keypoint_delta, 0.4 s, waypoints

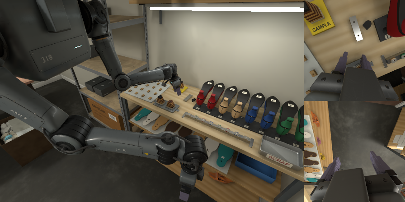R 110 583 262, 0 100 0, -36 0 -93, 94. L 173 603 936, 29 95 8, 32 -1 -95, 42. Base. Camera 699, -2 59 81, 100 4 0

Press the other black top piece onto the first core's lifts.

R500500500 L554517526522482467567483473 B500500500
